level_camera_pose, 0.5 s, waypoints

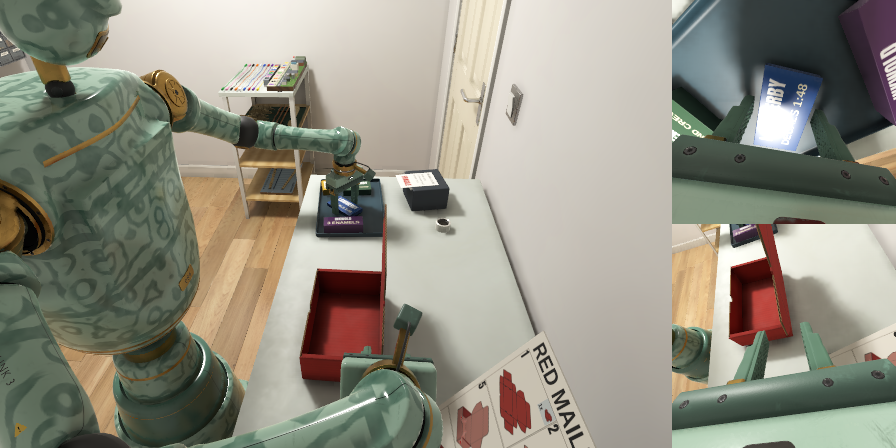R 57 508 356, 7 62 78, 100 0 -9, 39. L 9 695 1024, 0 100 0, -74 0 -67, 69. Base. Camera 1552, -2 60 80, 100 3 0
R514627339507562578600500491039 L502674506500600500426500433069 B500500500

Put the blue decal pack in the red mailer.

L502674506499600500426499433063 B501500500
